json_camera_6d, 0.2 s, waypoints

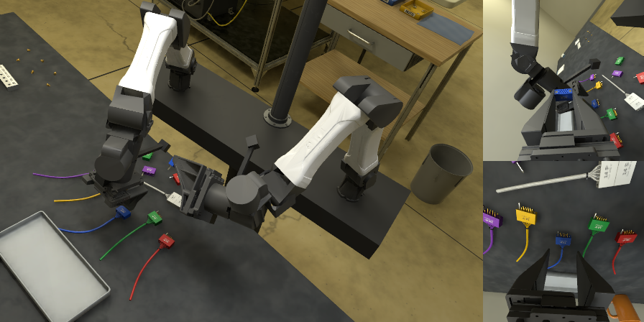R -269 89 989, -36 78 51, 73 58 -36, 50. L -123 1 880, -89 -32 32, 27 21 94, 31. Camera 1659, 19 -69 -70
{"right": {"position": [-0.269, 0.089, 0.989], "rotation": [0.575, -0.245, 0.781, 0.734, 0.576, -0.360], "gripper": 0.050}, "left": {"position": [-0.123, 0.001, 0.880], "rotation": [0.373, -0.922, 0.101, 0.266, 0.211, 0.941], "gripper": 0.031}}

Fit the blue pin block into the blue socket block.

{"right": {"position": [-0.269, 0.088, 0.989], "rotation": [0.576, -0.242, 0.781, 0.733, 0.576, -0.361], "gripper": 0.050}, "left": {"position": [-0.123, -0.001, 0.879], "rotation": [0.375, -0.922, 0.095, 0.262, 0.204, 0.943], "gripper": 0.026}}
